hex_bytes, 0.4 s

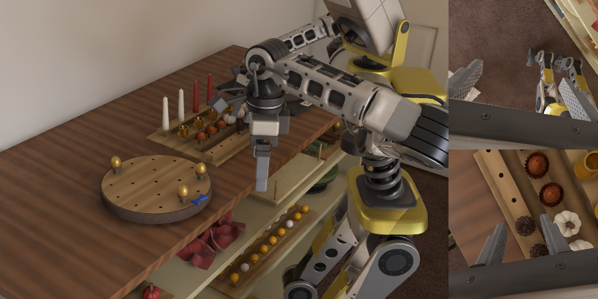R 82 821 1692, -33 90 -27, -64 0 77, 48. L 85 558 938, 0 100 0, 2 0 100, 110. Base. Camera 914, 2 49 87, 100 -3 0

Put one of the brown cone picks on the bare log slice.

74F8009848008008008F4800800800800800800000800800800
